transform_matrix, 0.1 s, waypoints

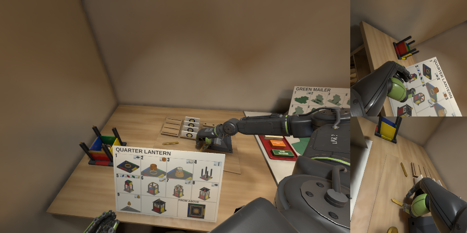R 422 -368 70, -3 9 -99, 90 44 1, 8, tips 15 30 125, 16 63 126, 6 44 75, -10 40 66, -21 39 59. L 271 99 152, 42 -90 8, -88 -39 26, 26, tips 15 -27 124, 21 -67 125, 4 -67 126, -12 -68 122, -27 -70 109. Base. Camera 94 -40 681, 67 -34 -66, -45 -89 0
right matrix: -0.434 0.900 -0.035 0.422 0.895 0.435 0.094 -0.368 0.100 0.010 -0.995 0.070; gripper: 0.008; thumb: 0.015 0.030 0.125; index: 0.016 0.063 0.126; middle: 0.006 0.044 0.075; ring: -0.010 0.040 0.066; little: -0.021 0.039 0.059
left matrix: 0.202 -0.885 0.420 0.271 0.182 -0.388 -0.904 0.099 0.962 0.259 0.083 0.152; gripper: 0.026; thumb: 0.015 -0.027 0.124; index: 0.021 -0.067 0.125; middle: 0.004 -0.067 0.126; ring: -0.012 -0.068 0.122; little: -0.027 -0.070 0.109
base: 0.000 0.000 0.000

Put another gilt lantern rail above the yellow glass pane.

right matrix: -0.438 0.898 -0.037 0.422 0.893 0.439 0.097 -0.368 0.104 0.009 -0.995 0.067; gripper: 0.007; thumb: 0.015 0.031 0.125; index: 0.015 0.063 0.126; little: -0.020 0.039 0.060
left matrix: 0.201 -0.885 0.420 0.272 0.182 -0.388 -0.904 0.099 0.962 0.258 0.083 0.151; gripper: 0.025; index: 0.021 -0.067 0.126; middle: 0.004 -0.067 0.125; ring: -0.012 -0.067 0.122
